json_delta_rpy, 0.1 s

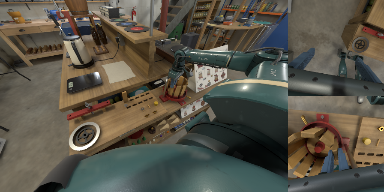R 391 -494 139, 1 0 -100, -20 98 0, 12. L 482 332 408, 0 0 -100, 0 -100 0, 110. Base. Head -35 46. Camera 95 -46 558, 56 -40 -72, -58 -82 0

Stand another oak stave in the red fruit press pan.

{"right": {"grip": 0.23}}
